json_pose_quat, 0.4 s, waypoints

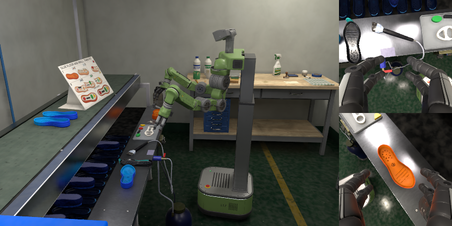R 600 -121 135, 23 45 -87, 89 -45 0, 104, tips 18 -60 147, 18 60 147, -18 60 147, -18 -60 147. L 426 586 168, 38 0 -93, 0 -100 0, 45, tips 18 31 146, 18 -30 147, -18 -30 147, -18 30 147. Base. Camera -47 2258 869, 22 -92 -33, -97 -23 -1
{"right": {"position": [0.600, -0.121, 0.135], "rotation": [0.135, -0.824, -0.504, -0.221], "gripper": 0.104, "thumb": [0.018, -0.060, 0.147], "index": [0.018, 0.060, 0.147], "middle": [-0.018, 0.060, 0.147], "ring": [-0.018, -0.060, 0.147]}, "left": {"position": [0.426, 0.586, 0.168], "rotation": [0.001, -0.982, -0.001, -0.191], "gripper": 0.045, "thumb": [0.018, 0.031, 0.146], "index": [0.018, -0.030, 0.147], "middle": [-0.018, -0.030, 0.147], "ring": [-0.018, 0.030, 0.147]}, "base": [0.000, 0.000, 0.000]}

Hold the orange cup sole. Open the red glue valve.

{"right": {"position": [0.602, -0.120, 0.131], "rotation": [0.132, -0.815, -0.523, -0.213], "gripper": 0.095, "thumb": [0.018, -0.054, 0.147], "index": [0.018, 0.053, 0.148], "middle": [-0.018, 0.053, 0.148], "ring": [-0.018, -0.053, 0.148]}, "left": {"position": [0.426, 0.588, 0.158], "gripper": 0.036, "thumb": [0.018, 0.026, 0.147], "index": [0.018, -0.025, 0.147], "middle": [-0.018, -0.025, 0.147], "ring": [-0.018, 0.025, 0.147]}}
